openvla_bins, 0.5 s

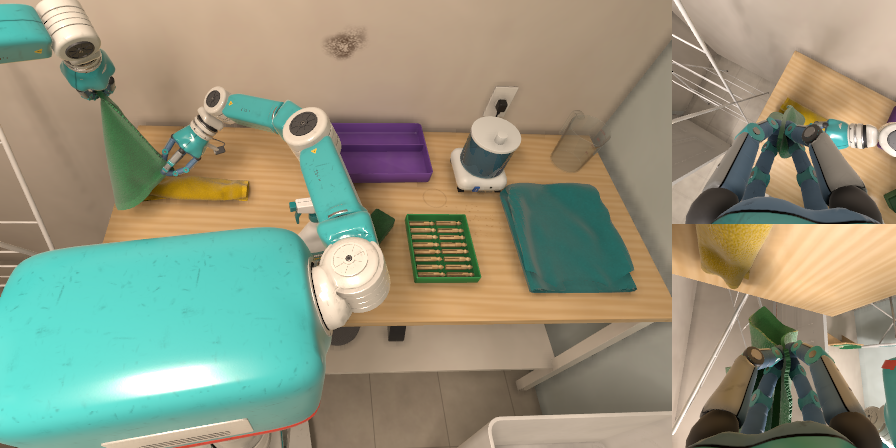R -414 -136 1052, -72 66 24, 5 38 -92, 0, tips 0 -5 123, 8 0 124, 0 8 126, -5 0 126. L -467 -267 843, -32 12 94, 32 -92 22, 1, tips 0 5 124, 7 0 123, 0 -9 126, -7 0 126. Base. Camera 992, 7 -56 -83

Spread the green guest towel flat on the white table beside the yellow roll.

128 128 128 128 128 128 0 128 128 128 128 128 128 128 129 129 128 128 128 128 128 128 128 128 128 0 128 128 128 128 128 128 128 128 128 128 128 128 128 128 128
